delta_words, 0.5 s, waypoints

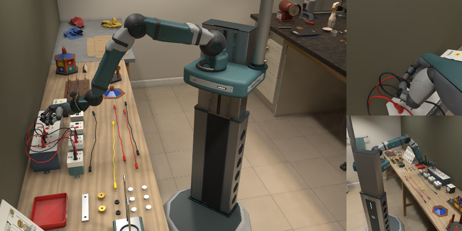R -537 762 1223, -53 42 -73, -79 7 61, 0, tips 17 36 105, 19 55 108, 7 45 62. Base. Camera 947, 1 50 86, 100 -1 0

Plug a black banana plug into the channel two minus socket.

R left 30 down 42 away 47 tipnear 11 cw 8 tipleft 1t503521486i506477482m500500500 B500500500
